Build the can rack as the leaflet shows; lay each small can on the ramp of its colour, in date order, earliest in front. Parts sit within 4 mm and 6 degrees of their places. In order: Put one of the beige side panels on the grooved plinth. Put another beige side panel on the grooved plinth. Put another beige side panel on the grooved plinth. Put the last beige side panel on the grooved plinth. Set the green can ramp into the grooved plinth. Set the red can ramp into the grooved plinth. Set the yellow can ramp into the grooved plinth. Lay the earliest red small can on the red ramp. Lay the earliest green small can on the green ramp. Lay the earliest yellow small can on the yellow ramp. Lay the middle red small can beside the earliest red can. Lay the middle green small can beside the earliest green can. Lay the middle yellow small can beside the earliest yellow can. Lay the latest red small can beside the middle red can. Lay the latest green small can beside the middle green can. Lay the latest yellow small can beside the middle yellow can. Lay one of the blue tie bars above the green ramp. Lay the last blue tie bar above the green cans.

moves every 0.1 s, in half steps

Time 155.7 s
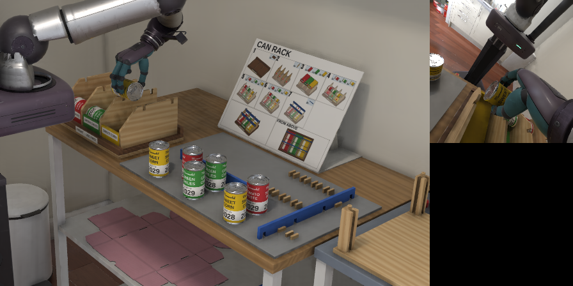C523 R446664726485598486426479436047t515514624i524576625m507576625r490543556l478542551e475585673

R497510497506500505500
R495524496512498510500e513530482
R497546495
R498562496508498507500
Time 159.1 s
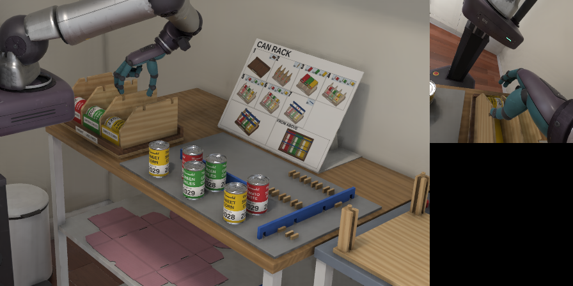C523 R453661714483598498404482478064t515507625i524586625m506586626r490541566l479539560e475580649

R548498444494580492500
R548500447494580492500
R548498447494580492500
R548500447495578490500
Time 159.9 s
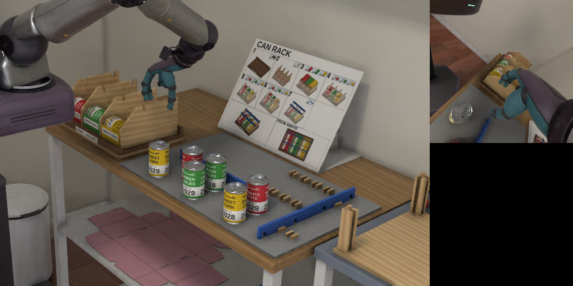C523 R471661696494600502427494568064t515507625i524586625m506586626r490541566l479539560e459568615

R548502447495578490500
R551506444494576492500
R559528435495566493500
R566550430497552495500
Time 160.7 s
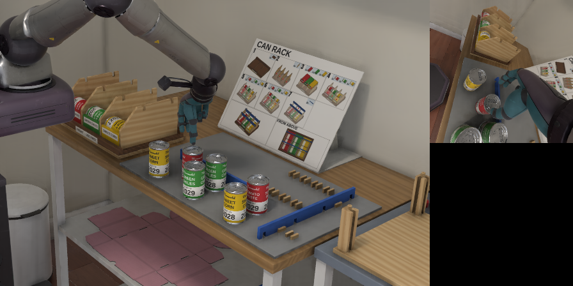C523 R491676675499600500472499596064t515507625i524586625m506586626r490541566l479539560e451570602

R518528479
hold
R498502499
hold
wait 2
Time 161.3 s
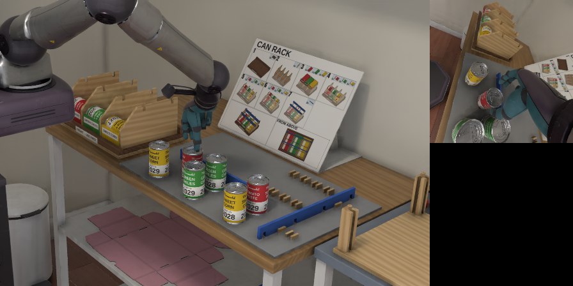C523 R493679674500600500472500596064t515507625i524586625m506586626r490541566l479539560e452573601

hold
R499498502
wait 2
R497512503
R497526503
R496544502
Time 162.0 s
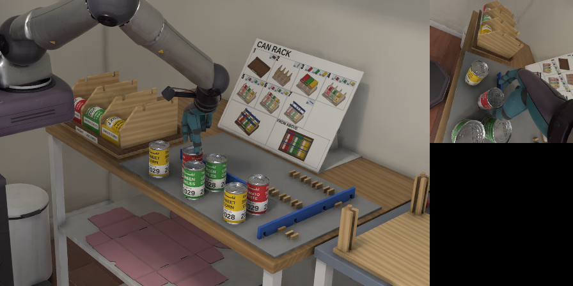C523 R493681674500600500472500596064t515507625i524586625m506586626r490541566l479539560e453575602

R497550500
R497550500
R497540500
R497526500
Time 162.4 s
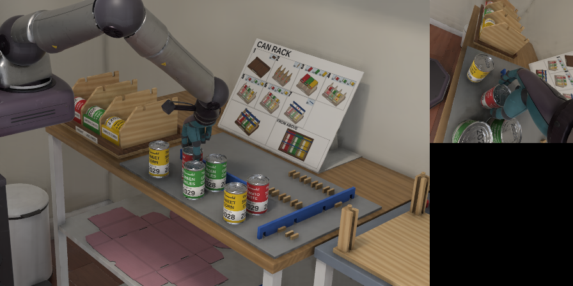C523 R493690674500600500472500596064t515507625i524586625m506586626r490541566l479539560e456580602

hold
hold
hold
Rt500505500i500494500m500494500
Rt500511500i500487500m500488500
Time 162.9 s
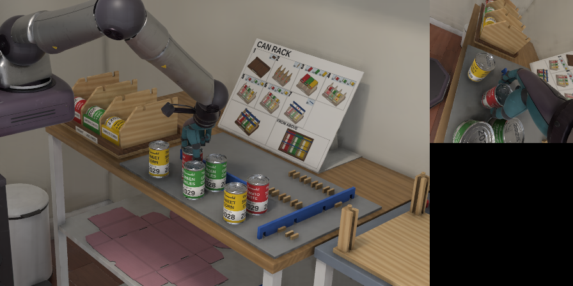C523 R493691674500600500472500596058t515510625i524582625m506583626r490541566l479539560e457581602

Rt500511500i500488500m500488500
Rt500506500i500490500m500489499
Ri499499500m500499499r500500499
Rt501512498i499497499m500497498r500500497l500500497
R498496499t502519497i499496499m500495498l501500497
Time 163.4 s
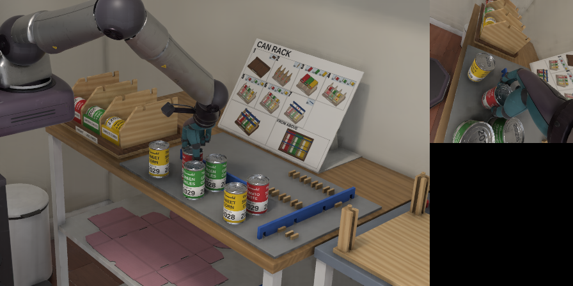C523 R493691674500600500472500596049t515513625i524577626m506577626r490541565l479539559e457581602

R500478500i499494499r500500497
R499456502t501518497i499489498m500489497r500500497l501501498
R497426500l501500498
R496406505501498498500r500500497l500500498
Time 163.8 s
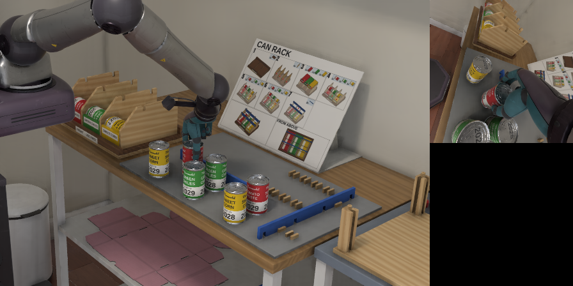C523 R493685674500600500472500596047t515515624i524577625m506577625r490541561l479540555e455577602

R500402524505488494500m500490498l500500498
R506418548509476489500r500501497l500500498
R513458580516462482500
R519496606521450476500r500501498l500501498
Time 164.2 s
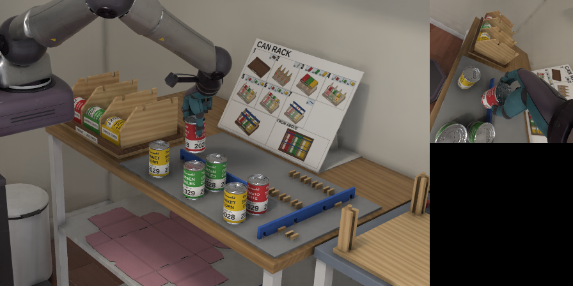C523 R495671681505600505461498592047t515514624i524576625m506577626r490541558l479540553e453571603

R522522622526442473500
R524530626528438471500r500501498
R522530625526438470500
R523532623526438470500r499501499l500501499
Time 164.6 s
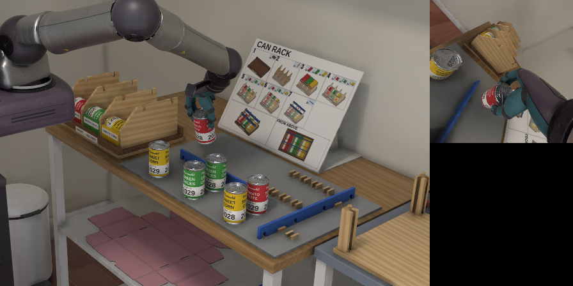C523 R500675703517596524430494571047t515514624i524576625m506577626r490542556l478541552e465586611

R522534619526440470500
R519540606529444469500
R509556569536460470500
R497570521538478474500
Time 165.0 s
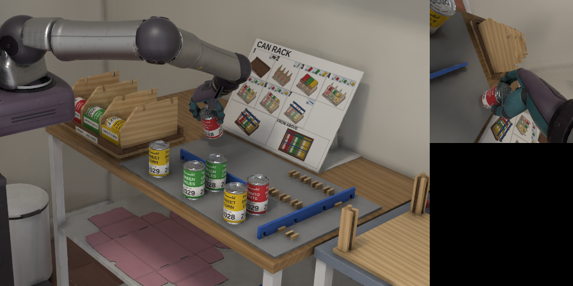C523 R503682722521586547410499543047t515514624i524576625m506577626r490542556l478542551e474602622

R487564484523492486500
R482550466504498495500
R482538463483500507500
R482538463470500514500
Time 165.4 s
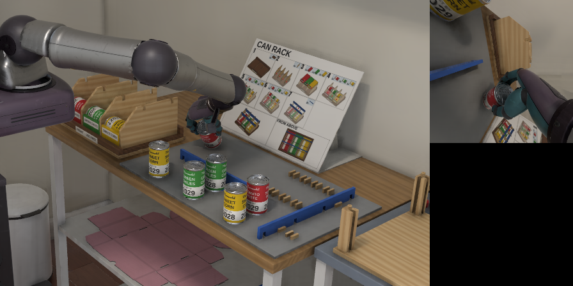C523 R501691719523581554408500540047t513514624i524576625m506577625r490542556l478542551e472610616

R485544471462500517500
R490540481456500520500
R495524490449500522500
R499508502442502524500
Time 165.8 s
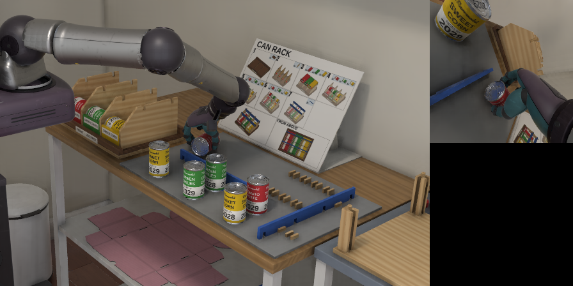C523 R499699714513594533408499540048t515513624i524576625m506577625r490542556l478542551e476605627

R502498510437500525500e528480633
R504494511437500525500e522494637
R502496510445500521500
R501496508456500517500
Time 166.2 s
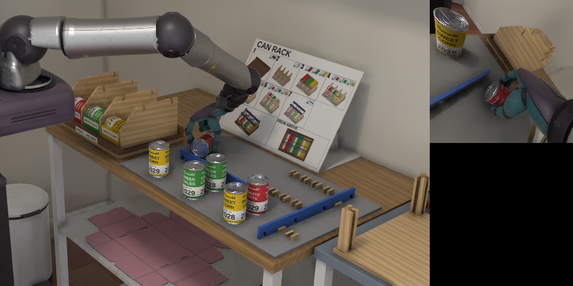C523 R499699714499600497408500540048t515513624i524576625m506576625r490542556l478542551e480603648

hold
R499496502488500505500
hold
hold
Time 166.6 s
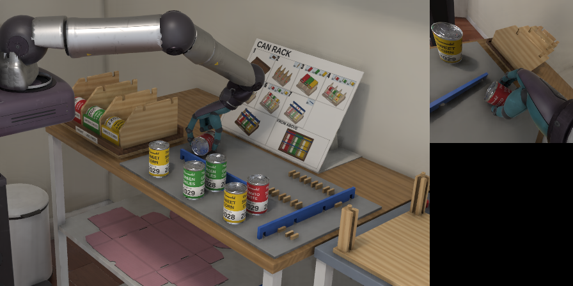C523 R499698714494599486408500540047t515513624i524576625m506576625r490542556l478542551e481604656

hold
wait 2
R498502499
hold
R497502497
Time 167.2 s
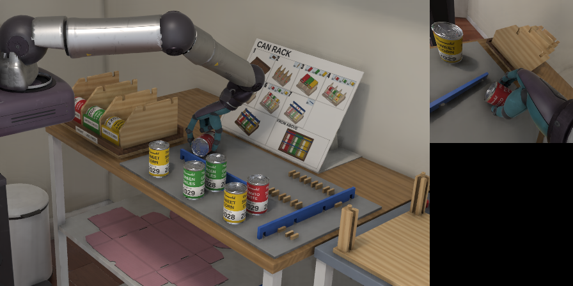C523 R499699714494599486408500540047t515514624i524576625m506576625r490542556l478542551e481604656

hold
hold
hold
R498480499t502528495i499487498m499488497
R498456499t503531493i499486497m499487496r500501500
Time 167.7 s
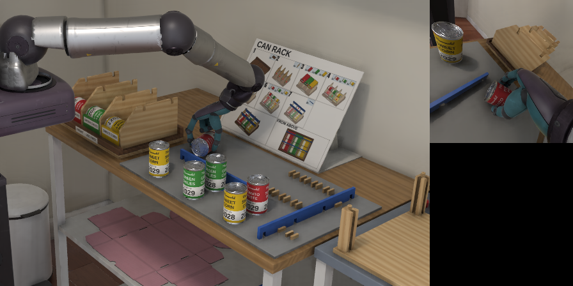C523 R499699714494599486408500540047t515514624i524576625m506576625r490542556l478542551e481604656

R498422499t503531493i498485497m499486496
R498398499
R497378500m500485496
R495370503
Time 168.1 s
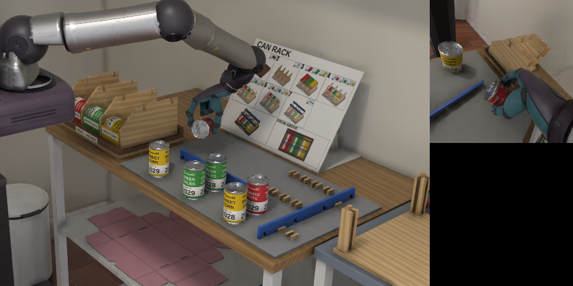C523 R499683714494599486408500540047t515514624i523576625m506576625r490543556l478542551e479593653

R480372514500492503500e482436493
R461382527502486504500e483444504
R437408546503474505500
R418434561503466505500
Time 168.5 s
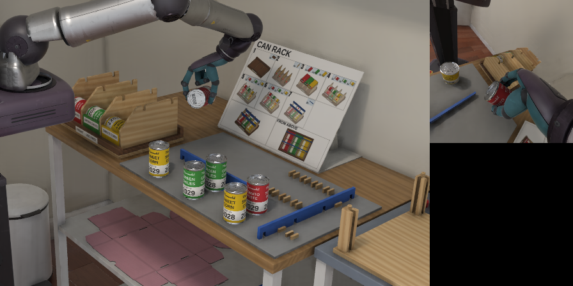C523 R494663718493599486406498533047t515514624i523576625m506576626r490543556l478542551e476583653

R402466574503460508500
R395484579503458508500
R392498579505458510500
R392500579506456508500
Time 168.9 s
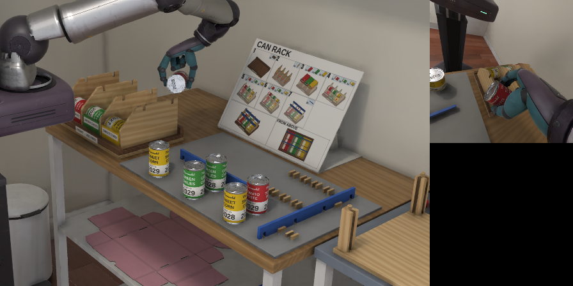C523 R477659731492599487401493509047t515514624i523576625m506576626r490543556l478542551e475581664

R392502579506456508500
R392502579506456508500
R392502579506458508500e484528589
R394500577506458508500
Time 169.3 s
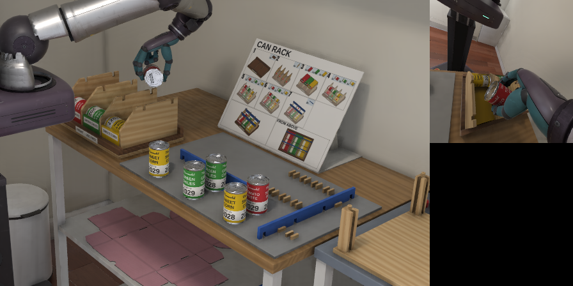C523 R459660746491599488402489482047t515514624i523576625m506576626r490543556l478542551e472584679

R394500577506458508500
R394500577506456508500
R392502579506456508500
R395502579506456508500
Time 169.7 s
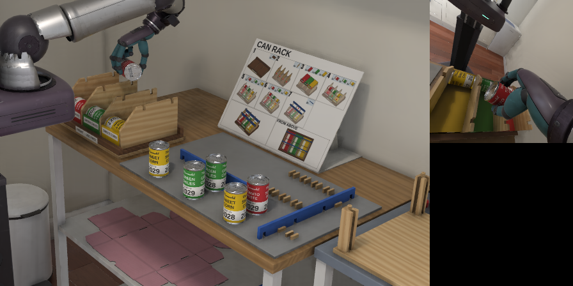C523 R440660760489599488411485457047t515514624i523576625m506576626r490543556l478542551e466588697

R399502574506458508500
R409502566506462508500
R433510548505472507500
R458518527503484503500
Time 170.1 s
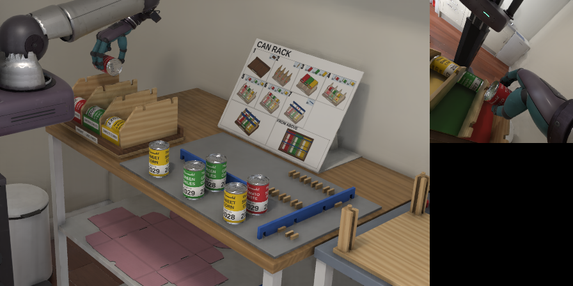C523 R424661772487599489424483438047t515514624i523576625m506576626r490543556l478542551e455594713

R482518508
hold
hold
hold
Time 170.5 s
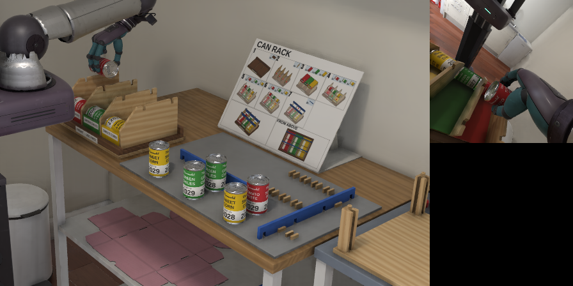C523 R422664774487599489426483435047t515514624i523576625m506576626r490543556l478542551e454595715

hold
hold
R500496497
R501494496
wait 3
R498516496505500504500
